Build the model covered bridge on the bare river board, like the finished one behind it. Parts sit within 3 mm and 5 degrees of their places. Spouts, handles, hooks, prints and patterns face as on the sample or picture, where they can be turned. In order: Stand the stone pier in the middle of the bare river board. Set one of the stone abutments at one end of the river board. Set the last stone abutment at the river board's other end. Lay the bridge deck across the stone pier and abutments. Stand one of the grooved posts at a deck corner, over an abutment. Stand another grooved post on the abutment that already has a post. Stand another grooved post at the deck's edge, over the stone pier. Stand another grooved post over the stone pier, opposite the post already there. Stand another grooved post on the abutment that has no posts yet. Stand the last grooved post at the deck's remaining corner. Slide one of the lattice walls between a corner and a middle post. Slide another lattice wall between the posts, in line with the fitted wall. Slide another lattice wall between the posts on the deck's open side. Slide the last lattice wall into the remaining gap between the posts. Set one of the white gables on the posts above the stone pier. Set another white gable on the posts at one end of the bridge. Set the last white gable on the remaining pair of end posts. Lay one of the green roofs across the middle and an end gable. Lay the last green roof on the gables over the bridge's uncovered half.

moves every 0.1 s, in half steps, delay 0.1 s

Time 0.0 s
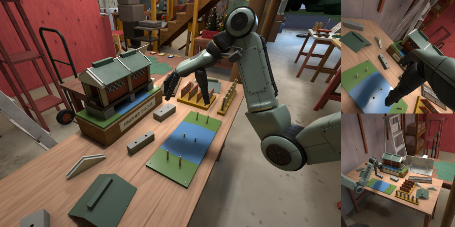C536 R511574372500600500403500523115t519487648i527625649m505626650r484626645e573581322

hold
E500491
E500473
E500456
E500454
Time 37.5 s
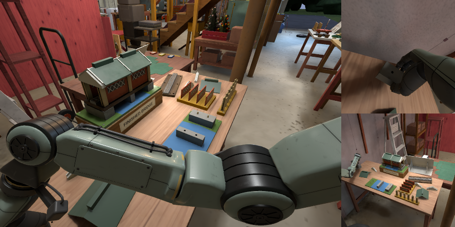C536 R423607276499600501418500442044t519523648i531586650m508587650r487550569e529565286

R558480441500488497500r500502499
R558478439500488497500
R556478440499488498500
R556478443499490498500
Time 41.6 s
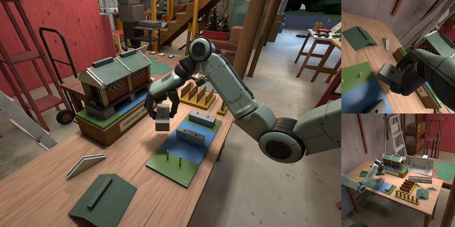C536 R492593377500600500400500503044t520523649i530586650m508586650r486552567e574580329

B500500444
B500500447
R500498498 B500500450
B500500454
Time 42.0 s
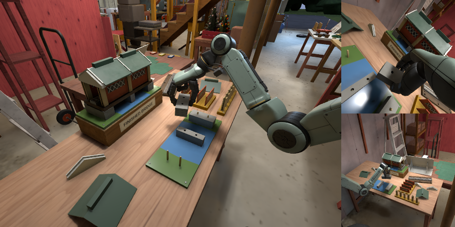C536 R512593399500600500402500520044t520523649i530586650m508586650r486552567e585580337

B500500459
B500500464
B500500470
R497500499 B500500475
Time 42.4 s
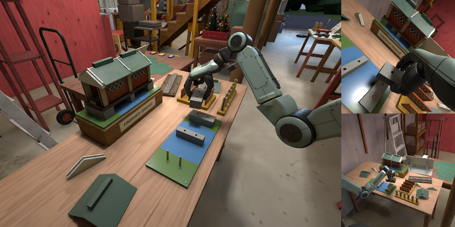C536 R530593412500600501406500533044t520523649i530586650m508586650r486552567e594580341

B500500480
Rt502531492m499487496 B500500485
R499498498500498500500 B500500491
hold
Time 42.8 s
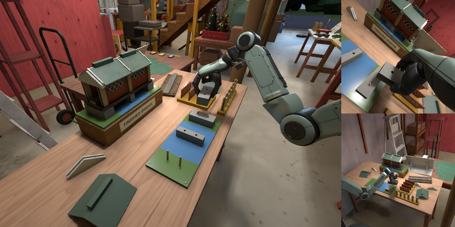C536 R539594417500600501408500539044t520523649i530586650m508586650r486552567e598580342

B505500500
B514500500
B524500500
B534500501
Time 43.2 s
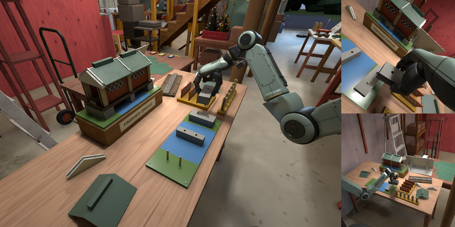C536 R539593420500600501408500539044t520523649i530586650m508586650r486552567e598580345

B542500501
B548500501
B552500500
B556500500
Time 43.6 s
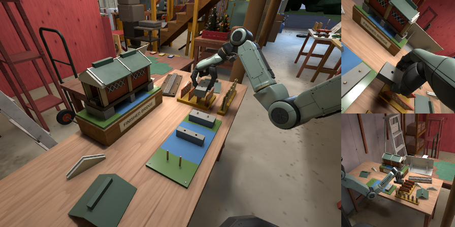C536 R538593438500600501408500539044t520523649i530586650m508586650r486552567e597580363

B558500501
B558500501
B555500501
B551500500
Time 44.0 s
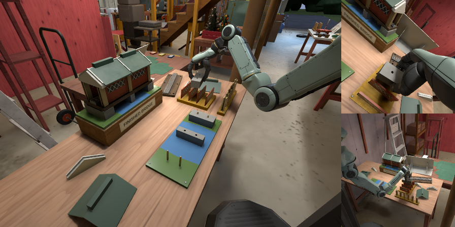C536 R535594464500600500408500539044t520523649i530586650m508586650r486552567e595580389

B546500500
B540500500
B532500501
B523500501
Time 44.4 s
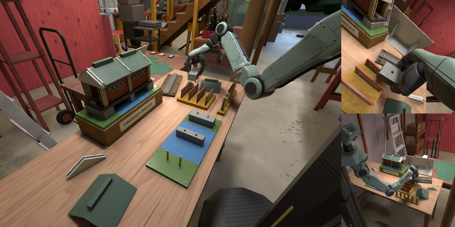C536 R534594485500600500408500539044t520523649i530586650m508586650r486552567e593580410

B513500500
hold
hold
hold
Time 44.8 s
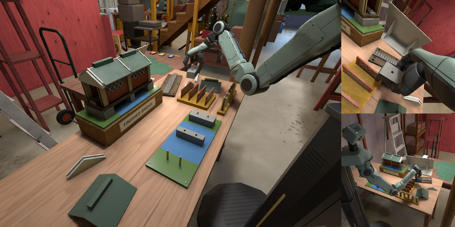C536 R533594491500600500408500538044t520523649i530586650m508586650r486552567e592580416

hold
hold
E504500
E521500
